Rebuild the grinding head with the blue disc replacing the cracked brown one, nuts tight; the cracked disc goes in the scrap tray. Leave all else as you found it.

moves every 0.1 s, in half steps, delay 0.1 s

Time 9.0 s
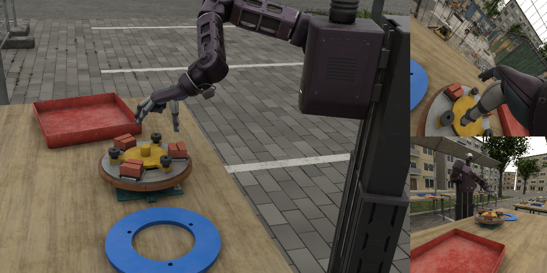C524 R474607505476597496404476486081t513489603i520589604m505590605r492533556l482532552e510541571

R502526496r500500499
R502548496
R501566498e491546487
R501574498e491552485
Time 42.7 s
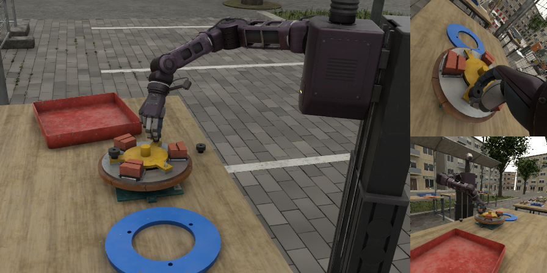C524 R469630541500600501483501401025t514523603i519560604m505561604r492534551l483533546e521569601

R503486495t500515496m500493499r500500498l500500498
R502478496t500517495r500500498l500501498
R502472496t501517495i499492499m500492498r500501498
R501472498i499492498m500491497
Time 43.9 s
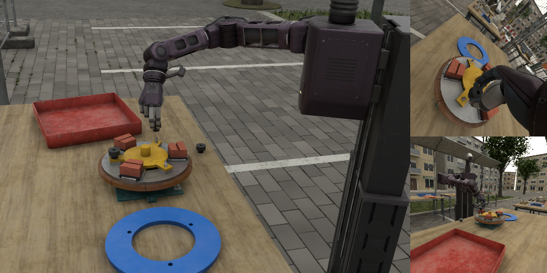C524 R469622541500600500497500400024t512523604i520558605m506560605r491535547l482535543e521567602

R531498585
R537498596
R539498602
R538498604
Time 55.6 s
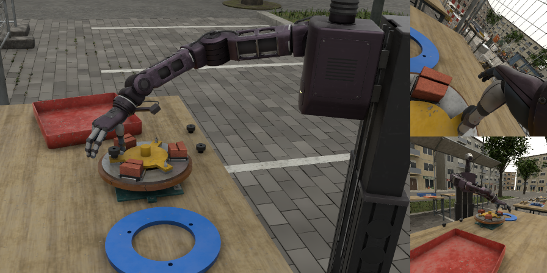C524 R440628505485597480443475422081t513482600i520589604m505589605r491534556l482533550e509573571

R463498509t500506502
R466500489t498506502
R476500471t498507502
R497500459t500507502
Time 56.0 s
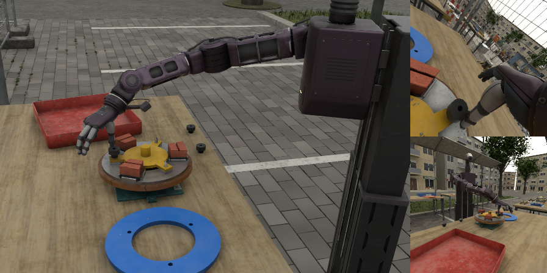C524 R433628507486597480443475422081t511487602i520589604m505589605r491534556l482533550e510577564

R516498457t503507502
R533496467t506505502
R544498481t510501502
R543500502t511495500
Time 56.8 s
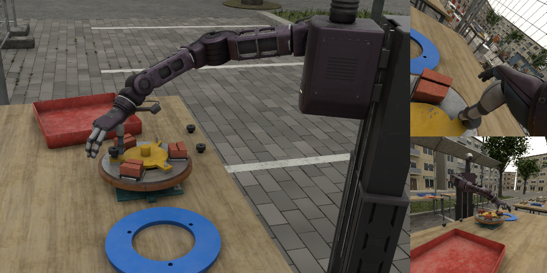C524 R440628505485597480443475422081t520492603i520589604m505589605r491534556l482533550e509573571

R460498510t494497499
R463500490t492501500
R474500470t491505501
R496500456t495506501
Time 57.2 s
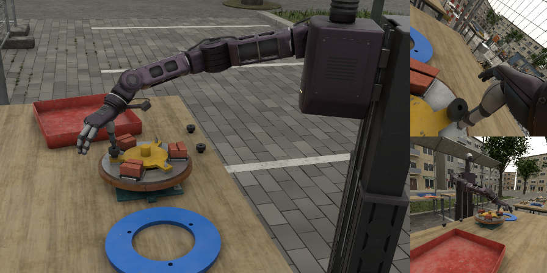C524 R433628507486597480443475422081t514484601i520589604m505589605r491534556l482533550e510577564

R517498455t498507502
R534496465t504507502
R545496479t510506503
R550498497
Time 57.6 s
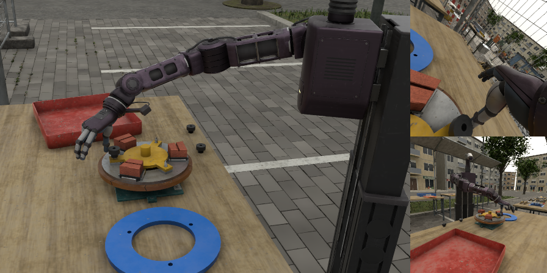C524 R435628501485597480444475421081t497496602i520589604m505589605r491534556l482533550e509576562

R545500517t516493500e500472553
R521502545t509488497
R495500557t502488497
R489502539t500490497
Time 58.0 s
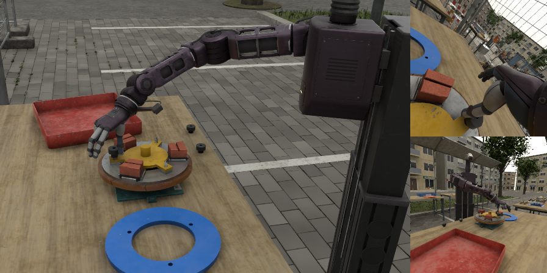C524 R442628506485597480443475422080t518497604i520589604m505589605r491534556l482533550e510572572

R493502515t497496499
Rt499498501
hold
hold
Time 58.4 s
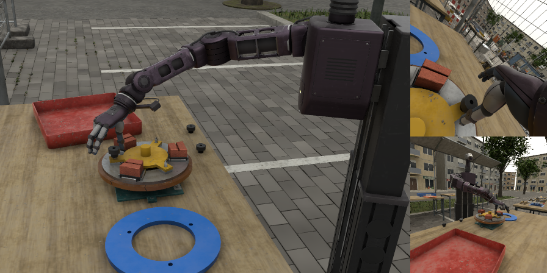C524 R440628510486597480443475422081t515489603i520589604m505589605r491534556l482533550e510574575

Rt498501500
R505502503506500496500t498512501i500484501m500488500
R512506508513500491500
R515506511519500487500t499515501i500486501m500488500
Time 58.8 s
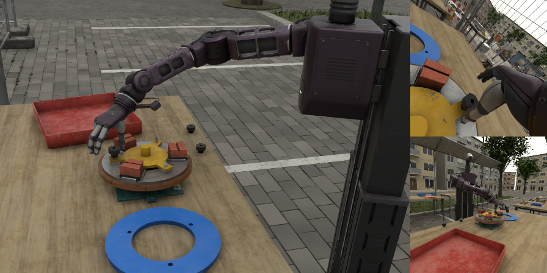C524 R441629510487598483443478421074t513495604i520580605m505583605r491534556l482533550e510573574

R513506510523500484500t500513500i500488500m500488500
R510504507520500485500t500513500i500488500m500488500
R507504503517500488500t500513500i500488500m500488500
R505502503510500493500t500512500i500489500m500488500
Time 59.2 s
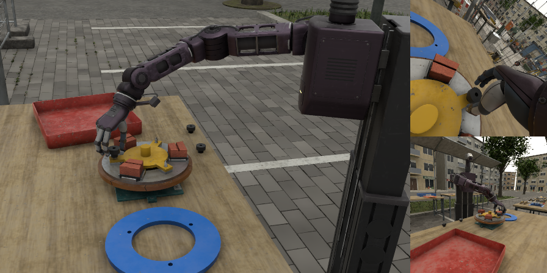C524 R443630513498600497441496419042t513511604i520564605m505568605r491534556l482533550e509569571

Rt500510500i500495500m500488500
Rt500503500i500495500m500495500
Rt500499500i500498500m500498500
R501500498501490498500t501506499i499494499m500498499r500500499
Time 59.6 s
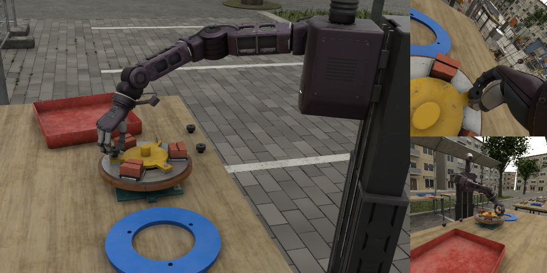C524 R444630513500600499441499419027t513519605i520557606m505558606r491534556l482533550e509568569

R501500498501474498500t501514497i499492498m500494498r500500497l501500498
R503500499500464500500t501519495i498490497m500492497
R501500498501460503500m500493497
R501498498502468501500t501519495i498488497m500491497r500500498l501500498
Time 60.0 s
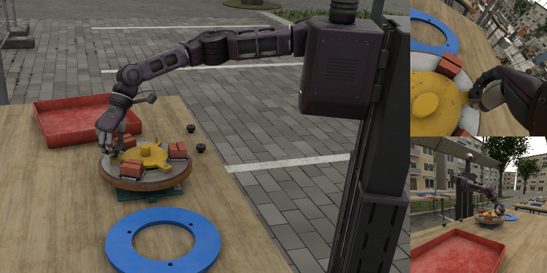C524 R444631513500600500457500410024t513520605i520556606m505557605r492534553l482533548e509572566

R501494498500482500500r500500498
R501486498r500500498l500500498
R503478499r500500498l500500498
R503474499
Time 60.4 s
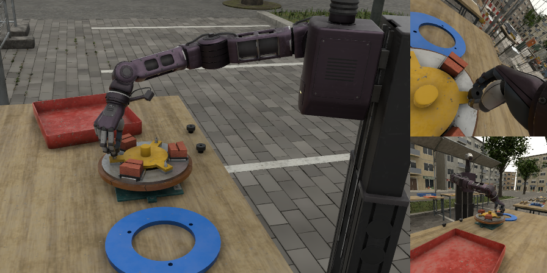C524 R444629513500600500469500405024t512520605i520555606m505557605r492534551l482533546e509573561

R503472499m500492497r500500498l500501498
R503472499
R501474498
R501482498t502518495i499490497r500501498l500501499
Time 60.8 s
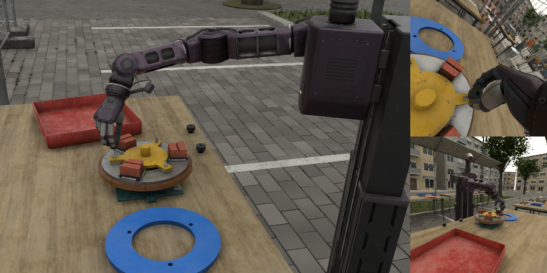C524 R444623514500600500468500405024t512520605i520555606m505557605r492534549l482534544e508570563

hold
hold
hold
Rt502517495i498491497m499493497r500501499l500501499
R504498502
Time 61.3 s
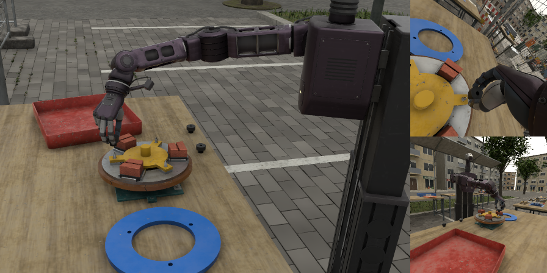C524 R444622513500600500468500405024t512520605i521555606m505557605r492535548l482535543e508569564

R508498517e503490526
R514498537t503519495i498490497m500492498r499501500
R521498565
R529498586
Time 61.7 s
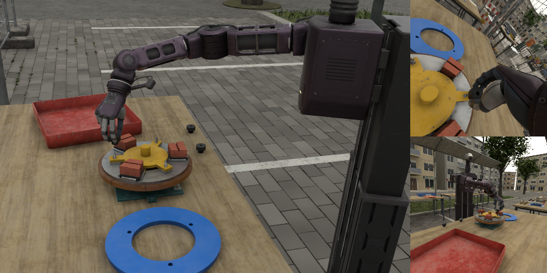C524 R445622517500600500468500405024t512520604i520555606m505557605r492536547l482536542e508567569

R533498601m500492497
R534498604e532492592
R533498605e538492586
R532498603e540496576
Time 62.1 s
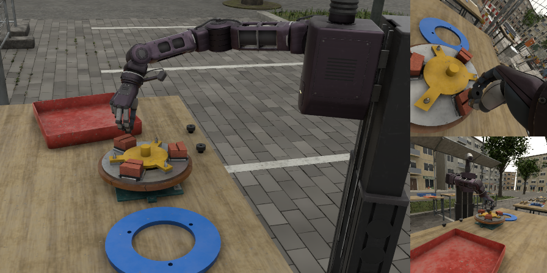C524 R451622538500600500468500405024t512520605i520555606m505556605r491536547l481536542e514566589

R534498604e543498573
R534500604
R534502604
R531508600
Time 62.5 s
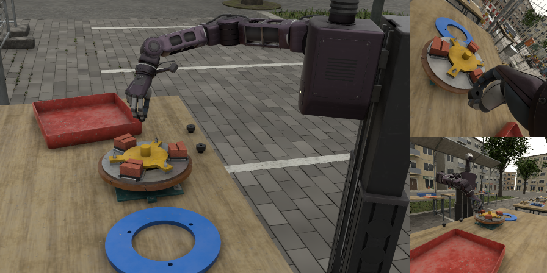C524 R457622560500600500468500405024t513520605i520555606m505556605r491536547l481536542e523566605

R528536583
R521566565e524530515
R512590536e504540495
R504600511
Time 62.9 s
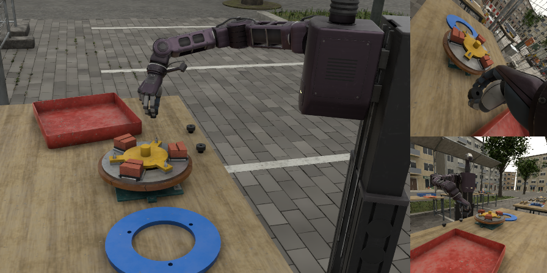C524 R463630579500600499468499405024t513520605i520555606m505556605r491536547l481536542e531571613

R501594498
R502576496
R503550497
R503530497
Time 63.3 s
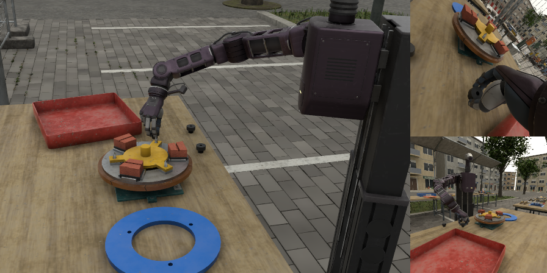C524 R463649580501600499468500405024t513520605i520555606m505556605r491536547l481536542e529581607

R502512496
R501502498
hold
hold
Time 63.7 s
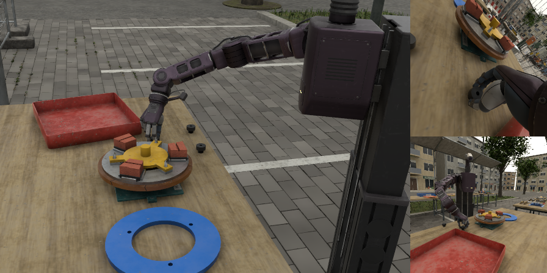C524 R463653581500600500468500405023t513520605i520555606m505556605r491536547l481536542e529584606

Rt501515497i499492498m500494498
Rt500505499i500497499m500498499
Rt500499500i500501500m500501500
Rt500497500i500504500m500503500
Rt501495500i500505500m500505500
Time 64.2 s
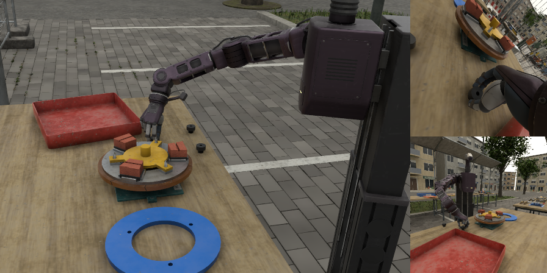C524 R463653580500600500468500405027t512518605i521556606m505558605r491536547l481536542e529584606

Rt501487499i499516499m500515499r500499504l500499503
Rt500490500i499513500m500512500r500499503l501497504
Rt500494500m500508500r500498506l500499503
Ri500502500r500500503l501499504
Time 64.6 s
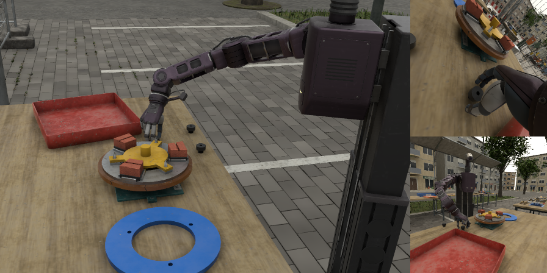C524 R463653580500600500468500405050t513507604i520570605m505570605r491535550l482534545e529584606

Rt500501500r500500503
R501496498l501499503
R501482498r500500502
R501464498
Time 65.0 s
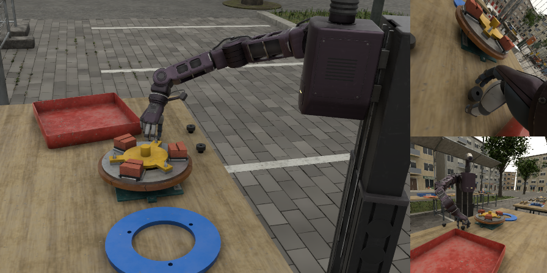C524 R463653580500600500468500405051t513508605i520571605m505571605r491535554l482533549e529584606

R503438499l500500501
R502418496r500499501e507448528
R502404490
R501404478
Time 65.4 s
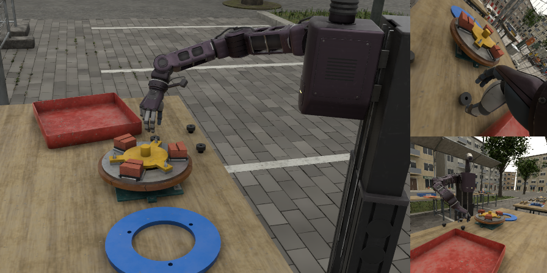C524 R463639580500600500468500405051t513508605i520571605m505571605r491534555l482533550e530577610

R501422450
R503448422
R502474404e482480483
R504490396e476484476
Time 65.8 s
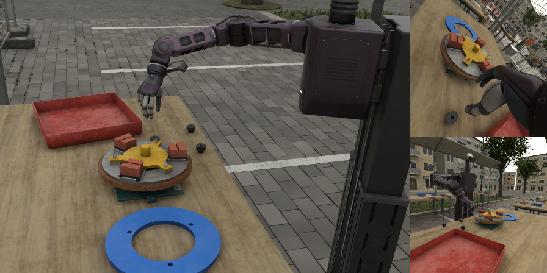C524 R463625569500600500468500405051t513508605i520571605m505571605r491534556l482533550e530568612

R502498395e469490466
R503498393e466492460
R502498395
R504500396
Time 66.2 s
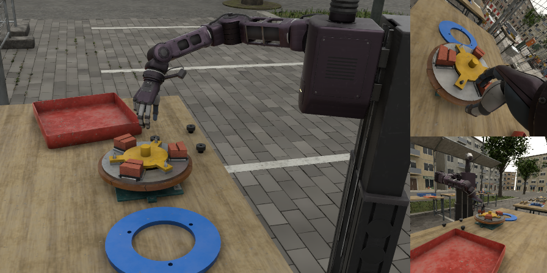C524 R464625547500600500468500405051t513508605i520571605m505571605r491534556l482533550e523565605

R505498394
R503502398e467492443
R503516413e472496445
R503530437e481514456
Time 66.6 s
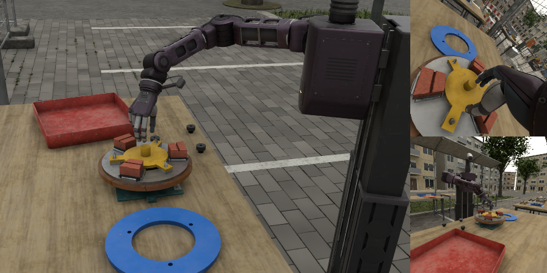C524 R464625526500600500468500405051t513508605i520571605m505571605r491534556l482533550e516564594

R503536464e490522473
R501532487
R501518498
R503504499
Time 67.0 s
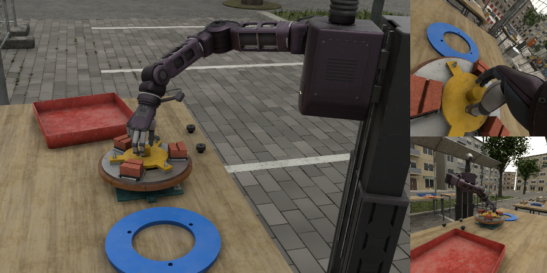C524 R464632520501600500468500405051t513508605i520571605m505571605r491534556l482533550e513568587

hold
hold
Rt500506500i500494500m500494500
Rt500512500i500488500m500488500
Rt500512500i500488500m500488500
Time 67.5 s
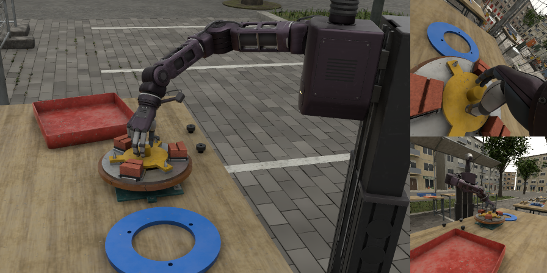C524 R464632520500600500468500405049t513509605i520570605m505570605r491534556l482533550e513568587

Rt500511500i500488500m500488500
Rt500510500i500489500m500489500
Rt500509500i500494500m500495500
Rt500503499i499498499m500498499
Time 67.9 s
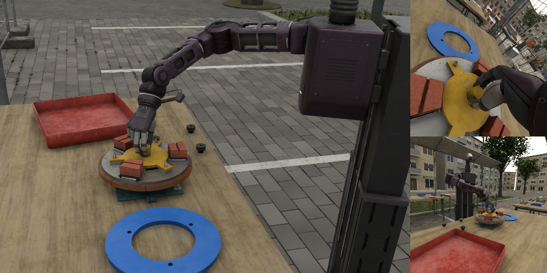C524 R464632520500600500468500405023t513521605i520556606m505556606r491534556l482533550e513568587

Rt501511496i498496498m500496497r500500498l500500498
Rt502517494i498492497m500492496l501500498
Rt502517494i499491497r500500497
Rt501518495i499489497m500490497l501501498
Rr500500498
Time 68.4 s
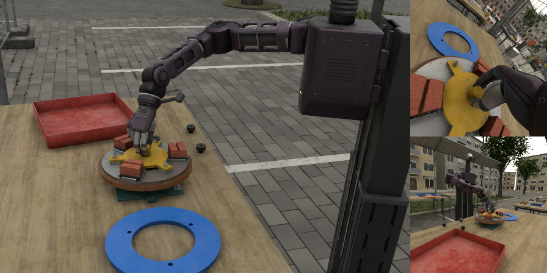C524 R464632520500600500468500405021t513522604i520555605m505556605r491534553l482533548e513568587

Rr500500498l500500498
R501494498r500500498l500500498
R503490499
R503486497r500500498l500501498
R503484497
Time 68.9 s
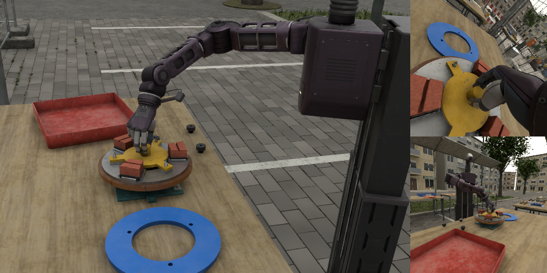C524 R464632520500600500468500405021t513522605i520555606m505555606r491534551l482533545e513568587

R501484498r500501498l500501498
R500482500
R500482500
R500484496
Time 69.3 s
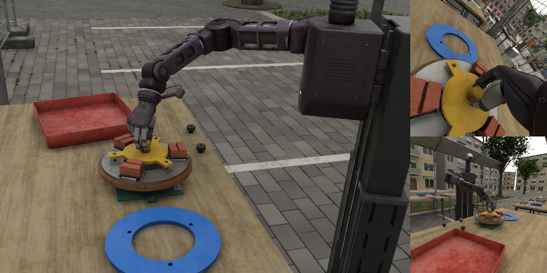C524 R464629520500600500468500405021t513522605i520555606m505555606r492534548l482534543e513566588

R503486495i498491497r500501499
R504484495
R504482500
R502480501
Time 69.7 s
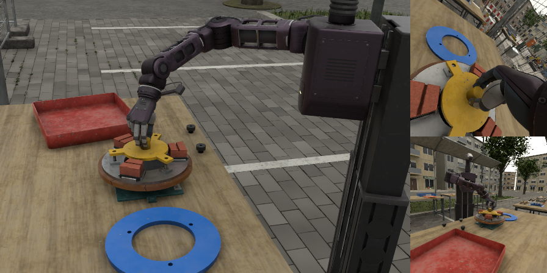C524 R464626519500600500468500405021t513522605i520555605m505555606r492535548l482535543e513565588

R500478500
R502476496
R502482496
R502490496
